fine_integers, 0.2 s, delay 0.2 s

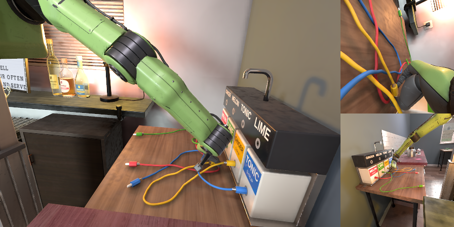R 197 -687 18, 40 -46 -79, 75 66 0, 14, tips 14 26 124, 15 68 125, 6 44 74, -10 41 66. Base. Camera -375 -671 393, 90 26 -34, 29 -95 5
19708,-68661,1760,10350,22973,-3591,1426,1433,2628,12408,1499,6751,12525,626,4356,7417,-1037,4051,6593,0,0,0

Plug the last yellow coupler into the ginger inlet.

19447,-68511,3418,9993,23331,-2874,1505,1542,2544,12426,1487,6752,12550,606,4389,7395,-1038,4024,6518,-1,0,-4
